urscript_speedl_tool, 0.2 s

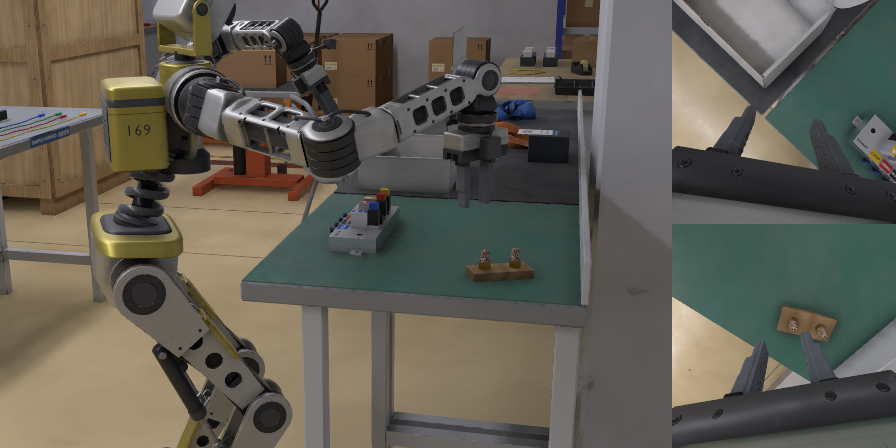R 237 397 1565, 0 100 0, 80 0 60, 40. L -14 335 2163, 48 86 16, 31 0 -95, 64. Base. Camera 1340, 0 27 96, 100 1 0

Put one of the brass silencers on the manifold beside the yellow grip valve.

speedl(in_tool([-0.109, 0.159, 0.060, -0.03, 0.03, -0.12]), a=5) # right
rq_move(163) # right
speedl(in_tool([0.000, 0.000, 0.000, 0.00, 0.00, 0.00]), a=5) # left
rq_move(107) # left
set_base([0.000, 0.000, 0.00])
